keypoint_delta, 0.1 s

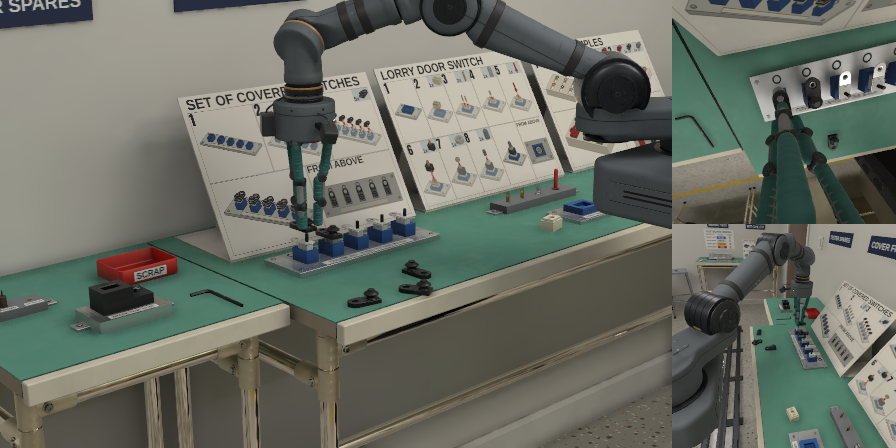R -58 516 1785, 0 100 0, 34 0 94, 21. Base. Camera 601, -1 28 96, 100 2 0

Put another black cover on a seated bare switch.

R499506500507500519493500480 B500500500
